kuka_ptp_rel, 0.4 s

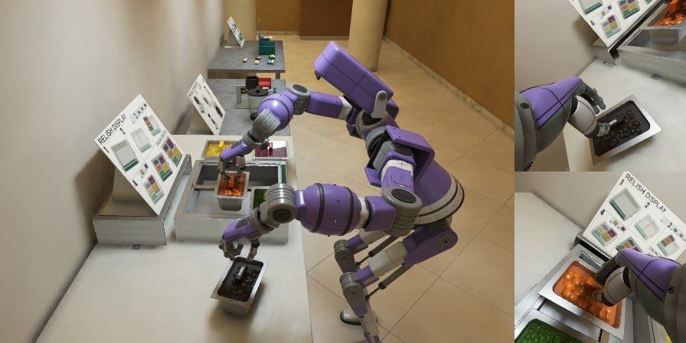R joints 141 -9 -94 66 -110 80 -103, 593 171 174, 4 1 -100, 100 1 4, 11, tips 16 33 124, 24 59 125, 6 59 125, -10 43 56. L joints 140 81 -96 76 103 -66 -22, 536 508 143, 0 0 -100, -96 27 0, 29, tips 15 -25 124, 24 -69 125, 6 -68 126, -10 -40 66. Torso joints 320. Base. Camera 461 1251 817, 4 -87 -49, -100 -4 0

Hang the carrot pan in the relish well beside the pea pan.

R: PTP_REL {A1 -6.15, A2 0.38, A3 -0.22, A4 2.38, A5 -6.62, A6 -0.28, A7 2.75}
R: GRIP(0.0)
R: SET_ring({ring_x 0.0, ring_y 1.8, ring_z -0.5})
L: PTP_REL {A1 -0.09, A2 0.05, A3 -0.06, A4 0.07, A5 0.02, A6 0.12, A7 -0.01}
L: GRIP(28.6)
SET_torso({t1 0.9})
